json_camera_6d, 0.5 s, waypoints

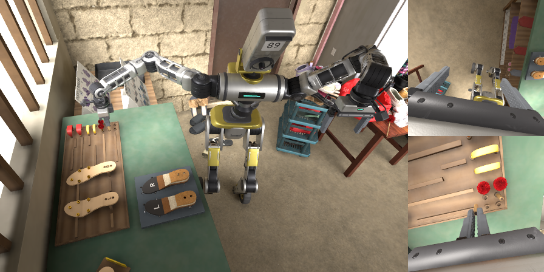R -501 -67 1287, -7 68 73, -29 -71 64, 7. L 460 -24 834, -7 69 72, -100 -2 -7, 110. Base. Camera 1787, 6 -69 -72
{"right": {"position": [-0.501, -0.067, 1.287], "rotation": [-0.955, 0.166, -0.245, -0.289, -0.710, 0.642], "gripper": 0.007}, "left": {"position": [0.460, -0.024, 0.834], "rotation": [0.040, 0.726, -0.686, -0.997, -0.016, -0.075], "gripper": 0.110}, "base": [0.000, 0.000, 0.000]}

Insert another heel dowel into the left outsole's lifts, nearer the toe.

{"right": {"position": [-0.392, 0.044, 1.165], "rotation": [-0.955, 0.169, -0.243, -0.289, -0.710, 0.642], "gripper": 0.000}, "left": {"position": [0.460, -0.024, 0.833], "rotation": [0.039, 0.726, -0.686, -0.997, -0.017, -0.074], "gripper": 0.110}, "base": [0.000, 0.000, 0.000]}
